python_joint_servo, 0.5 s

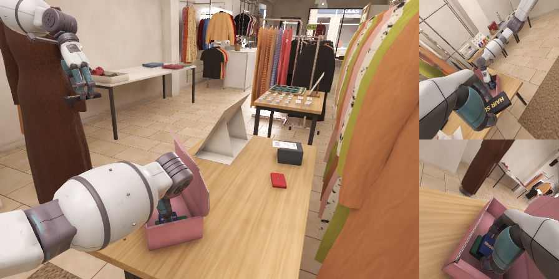R joints 55 28 -52 69 81 -63 -70, 751 -109 39, 14 0 -99, 5 100 0, 51, tips 22 22 153, 30 94 155, 6 93 154. L joints 120 71 -115 120 107 -44 -32, 557 239 367, 9 0 -100, -34 94 -3, 35, tips 21 -30 153, 30 -85 155, 6 -85 154. Torso joints 554. Base. Camera 586 -757 581, 39 84 -38, 91 -41 4
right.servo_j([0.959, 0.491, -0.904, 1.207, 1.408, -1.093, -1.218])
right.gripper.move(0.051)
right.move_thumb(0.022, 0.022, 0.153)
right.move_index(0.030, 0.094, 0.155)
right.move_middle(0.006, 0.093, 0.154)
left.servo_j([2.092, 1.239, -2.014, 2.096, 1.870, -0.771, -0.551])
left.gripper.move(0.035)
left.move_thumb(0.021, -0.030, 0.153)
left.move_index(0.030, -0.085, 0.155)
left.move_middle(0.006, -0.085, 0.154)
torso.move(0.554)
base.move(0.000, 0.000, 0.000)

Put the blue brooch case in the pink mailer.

right.servo_j([0.960, 0.492, -0.905, 1.207, 1.407, -1.093, -1.218])
right.gripper.move(0.061)
right.move_thumb(0.022, 0.015, 0.153)
right.move_index(0.030, 0.101, 0.155)
right.move_middle(0.006, 0.099, 0.154)
left.servo_j([2.093, 1.239, -2.013, 2.097, 1.869, -0.772, -0.550])
left.gripper.move(0.020)
left.move_thumb(0.023, -0.042, 0.151)
left.move_index(0.029, -0.076, 0.153)
left.move_middle(0.006, -0.081, 0.153)
